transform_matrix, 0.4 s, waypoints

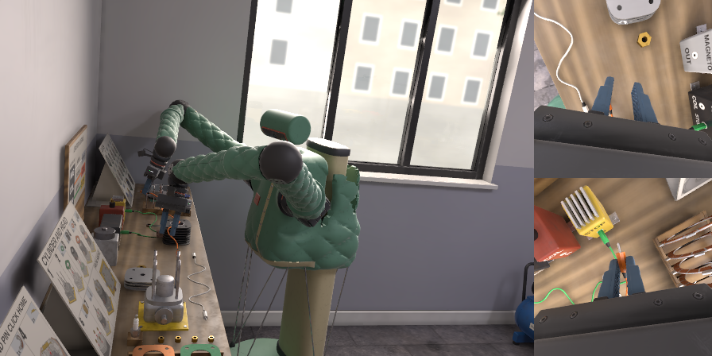R 578 -241 131, 29 -16 -94, -48 -87 0, 11. L 590 198 114, 22 25 -94, 75 -66 0, 28. Camera 1011 1782 715, -43 -88 -23, -90 41 12
right matrix: 0.824 -0.484 0.293 0.578 -0.458 -0.875 -0.157 -0.241 0.333 -0.004 -0.943 0.131; gripper: 0.011
left matrix: 0.626 0.749 0.216 0.590 0.706 -0.662 0.251 0.198 0.331 -0.005 -0.944 0.114; gripper: 0.028

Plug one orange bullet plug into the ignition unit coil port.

right matrix: 0.825 -0.484 0.293 0.578 -0.458 -0.875 -0.157 -0.241 0.333 -0.005 -0.943 0.130; gripper: 0.000
left matrix: 0.242 0.967 0.086 0.553 0.910 -0.257 0.327 0.165 0.338 -0.001 -0.941 0.100
